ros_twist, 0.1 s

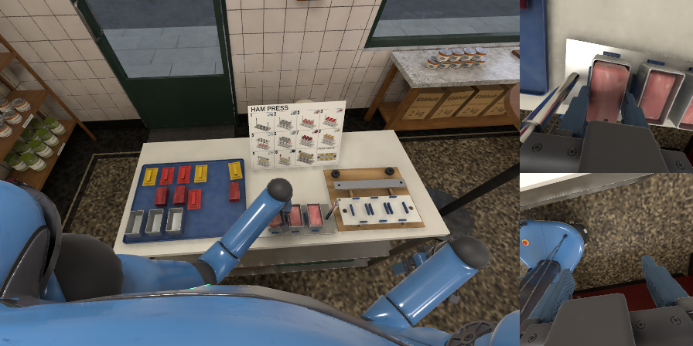R 317 -444 982, 0 0 -100, 23 -97 0, 94. L 434 20 956, 10 2 -99, 23 -97 0, 45. Base. Camera 99 13 1744, 54 10 -84, 19 -98 0

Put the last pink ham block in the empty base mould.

right_twist: {linear: {x: 0.000, y: 0.000, z: 0.000}, angular: {x: 0.00, y: 0.00, z: 0.00}}
right_gripper: {position: 0.094}
left_twist: {linear: {x: 0.002, y: 0.002, z: -0.048}, angular: {x: 0.00, y: 0.00, z: 0.00}}
left_gripper: {position: 0.034}
cmd_vel: {linear: {x: 0.000, y: 0.000}, angular: {z: 0.00}}
